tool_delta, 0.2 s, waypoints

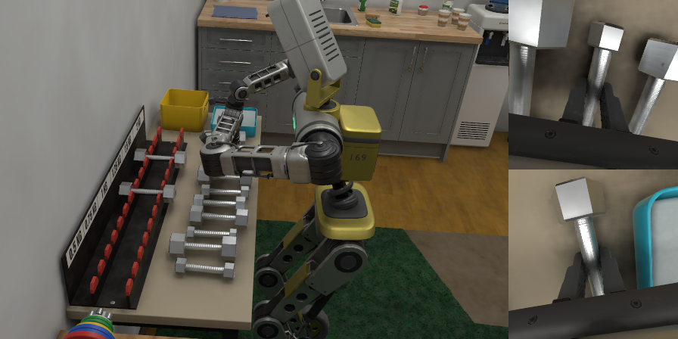R -66 926 1760, -24 97 -1, -5 0 100, 19. L -52 924 1533, -9 99 14, 2 -14 99, 19. Base. Camera 942, 3 52 86, 100 -5 0

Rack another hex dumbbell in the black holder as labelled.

R505500480500500500482 L502503480500500500482 B500500500
